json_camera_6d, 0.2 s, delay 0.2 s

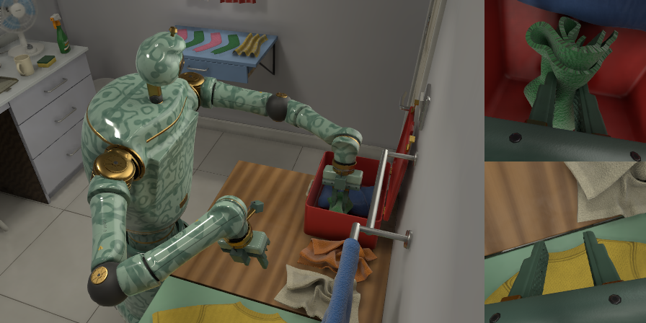R 33 253 1100, 31 64 70, 89 6 -45, 39. L 298 136 1346, -2 91 42, 93 17 -32, 19. Base. Camera 1026, -4 -79 -61
{"right": {"position": [0.033, 0.253, 1.100], "rotation": [0.327, -0.767, 0.552, 0.891, 0.056, -0.450], "gripper": 0.039}, "left": {"position": [0.298, 0.136, 1.346], "rotation": [0.363, -0.382, 0.850, 0.932, 0.167, -0.323], "gripper": 0.019}, "base": [0.000, 0.000, 0.000]}

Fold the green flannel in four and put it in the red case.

{"right": {"position": [0.033, 0.253, 1.100], "rotation": [0.327, -0.767, 0.552, 0.891, 0.056, -0.450], "gripper": 0.039}, "left": {"position": [0.292, 0.078, 1.314], "rotation": [0.361, -0.381, 0.851, 0.932, 0.172, -0.318], "gripper": 0.010}, "base": [0.000, 0.000, 0.000]}
